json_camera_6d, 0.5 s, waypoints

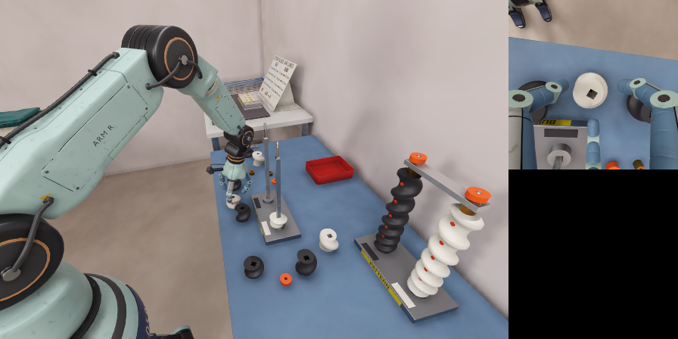R -83 86 884, -13 80 58, 17 -56 81, 70, tips 0 -44 147, 37 22 147, -37 22 146. Base. Camera 619, -7 -83 -56
{"arm": {"position": [-0.083, 0.086, 0.884], "rotation": [-0.976, -0.208, 0.063, 0.171, -0.558, 0.812], "gripper": 0.070, "thumb": [0.000, -0.044, 0.147], "index": [0.037, 0.022, 0.147], "middle": [-0.037, 0.022, 0.146]}, "base": [0.000, 0.000, 0.000]}

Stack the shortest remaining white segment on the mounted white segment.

{"arm": {"position": [-0.080, 0.111, 0.904], "rotation": [-0.975, -0.211, 0.073, 0.181, -0.556, 0.811], "gripper": 0.060, "thumb": [0.000, -0.038, 0.147], "index": [0.033, 0.019, 0.147], "middle": [-0.033, 0.019, 0.146]}, "base": [0.000, 0.000, 0.000]}
